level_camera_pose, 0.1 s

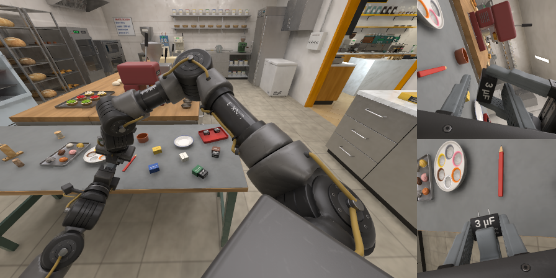R -376 406 420, -51 79 34, 86 50 11, 37. L -379 413 410, -12 0 99, 50 -87 6, 46. Camera 1391, 0 59 81, 100 0 0
R406601355449579534586550511037 L405603353488500599550413506046

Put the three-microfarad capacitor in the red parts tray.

R406601357449579534586550511000 L405603353488500599550414506046
